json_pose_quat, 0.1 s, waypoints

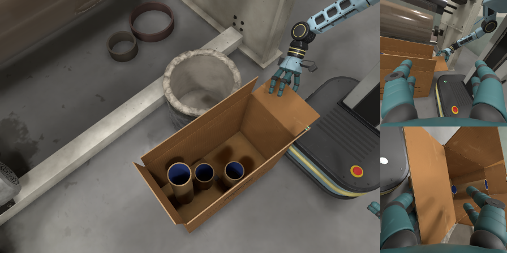R 194 -267 416, 71 38 -60, 69 -20 69, 86, tips 19 -53 131, 19 49 131, -19 48 131, -19 -51 131. L 344 165 643, -31 -94 -16, -93 26 25, 112, tips 19 66 131, 19 -66 131, -19 -66 131, -19 66 131. Camera 791 -46 1356, -24 -33 -91, -76 65 -4
{"right": {"position": [0.194, -0.267, 0.416], "rotation": [0.121, 0.645, 0.619, 0.431], "gripper": 0.086, "thumb": [0.019, -0.053, 0.131], "index": [0.019, 0.049, 0.131], "middle": [-0.019, 0.048, 0.131], "ring": [-0.019, -0.051, 0.131]}, "left": {"position": [0.344, 0.165, 0.643], "rotation": [0.570, 0.521, -0.553, 0.312], "gripper": 0.112, "thumb": [0.019, 0.066, 0.131], "index": [0.019, -0.066, 0.131], "middle": [-0.019, -0.066, 0.131], "ring": [-0.019, 0.066, 0.131]}}

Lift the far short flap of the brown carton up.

{"right": {"position": [0.197, -0.263, 0.436], "rotation": [0.113, 0.650, 0.616, 0.430], "gripper": 0.082, "thumb": [0.019, -0.054, 0.131], "index": [0.019, 0.044, 0.131], "middle": [-0.019, 0.045, 0.131], "ring": [-0.019, -0.047, 0.131]}, "left": {"position": [0.344, 0.165, 0.642], "rotation": [0.569, 0.522, -0.554, 0.312]}}
